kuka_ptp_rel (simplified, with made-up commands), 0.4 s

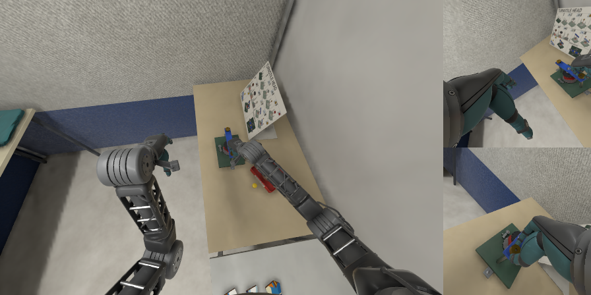R joints 17 23 -34 100 17 -66 20, 542 -118 134, 0 0 -100, 95 30 0, 10, tips 15 30 124, 15 64 125, 7 44 72, -10 40 64. L joints 16 -10 -15 134 -16 -115 3, 451 140 380, 0 0 -100, -100 0 0, 96, tips 15 12 123, 21 -106 124, 4 -106 125, -13 -107 122. Torso joints 552. Base. Head -9 63. Camera 222 -9 846, 45 -7 -89, -15 -99 0

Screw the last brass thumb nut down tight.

R: PTP_REL {A1 -1.28, A2 -3.04, A3 0.78, A4 0.41, A5 -8.28, A6 -3.18, A7 8.28}
R: GRIP(0.0)
R: SET_thumb({thumb_x 0.5, thumb_y 3.7, thumb_z -1.6})
R: SET_index({index_x 0.6, index_y -4.0, index_z -1.7})
R: SET_middle({middle_x 0.1, middle_y 0.1, middle_z -2.6})
R: SET_ring({ring_x 0.0, ring_y 0.1, ring_z -3.1})
L: PTP_REL {A1 0.06, A2 -0.02, A3 0.00, A4 -0.08, A5 0.00, A6 0.04, A7 0.02}
